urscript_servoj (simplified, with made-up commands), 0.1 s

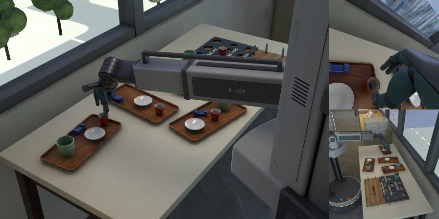R joints -35 83 141 -29 -57 53, 668 354 904, 1 0 -100, 99 -13 1, 53, tips 15 13 122, 24 81 123, 6 81 123, -8 31 78, -18 32 70. Torso joints 680. Base. Camera -565 811 1755, 72 -42 -56, -51 -86 -2
servoj([-0.6079, 1.4470, 0.141, -0.5067, -0.9963, 0.9173])
rq_move(111)
set_thumb([0.015, 0.013, 0.122])
set_index([0.024, 0.081, 0.123])
set_middle([0.006, 0.081, 0.123])
set_ring([-0.008, 0.031, 0.078])
set_little([-0.018, 0.032, 0.070])
set_torso([0.680])
set_base([0.000, 0.000, 0.0000])

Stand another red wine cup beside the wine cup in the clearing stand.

servoj([-0.6089, 1.4398, 0.142, -0.5058, -0.9896, 0.9208])
set_ring([-0.008, 0.031, 0.077])
set_little([-0.018, 0.032, 0.071])
